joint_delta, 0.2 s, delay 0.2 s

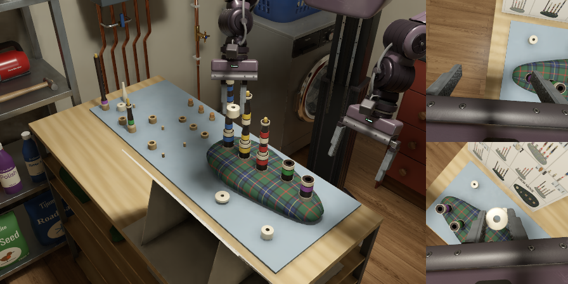R joints 101 12 -112 68 -54 8 115, 659 -5 338, 32 22 -92, 59 -81 1, 32. L joints 107 50 -125 88 -51 1 120, 611 303 289, 34 -5 -94, -15 -99 0, 110. Torso joints 929. Base. Camera 1389 499 903, -63 -49 -60, -61 79 0

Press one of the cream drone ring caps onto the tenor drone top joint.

R513565531727481402601468 L499499500498500501499500 B500500500
